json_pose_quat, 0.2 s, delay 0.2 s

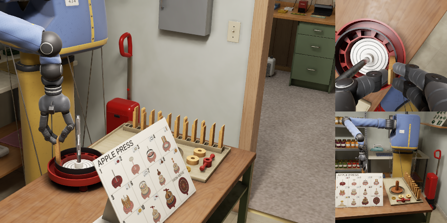R 583 -494 171, 1 4 -100, -75 -66 -4, 3, tips 0 -14 176, 15 11 178, -15 12 178. Camera 1908 -1496 948, -58 72 -37, 77 64 5
{"arm": {"position": [0.583, -0.494, 0.171], "rotation": [0.021, -0.911, 0.412, 0.004], "gripper": 0.003, "thumb": [0.000, -0.014, 0.176], "index": [0.015, 0.011, 0.178], "middle": [-0.015, 0.012, 0.178]}}

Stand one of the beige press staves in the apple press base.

{"arm": {"position": [0.583, -0.493, 0.163], "rotation": [0.036, -0.910, 0.413, -0.001], "gripper": 0.001, "thumb": [0.000, -0.004, 0.172], "index": [0.015, 0.003, 0.174], "middle": [-0.015, 0.002, 0.174]}}
